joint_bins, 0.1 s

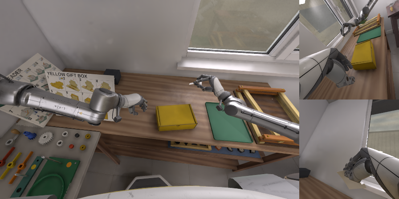R joints 12 70 -40 113 89 24 -8, 628 -327 211, 65 58 -49, 59 2 80, 0, tips 18 45 133, 27 54 135, 6 58 133, -11 57 130. L joints 73 55 -106 129 6 -33 77, 484 17 167, 8 -16 -98, -50 85 -18, 26, tips 15 -29 134, 25 -71 136, 6 -72 135, -11 -72 131. Torso joints 809. Base. Camera 131 -8 702, 62 -5 -78, -8 -100 0

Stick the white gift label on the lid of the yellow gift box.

128 130 120 130 113 135 147 0 128 129 127 128 130 129 128 128 128 128 128 128 137 116 123 117 140 139 121 50 127 136 130 128 122 129 128 127 129 128 128 128 128 128 128 128
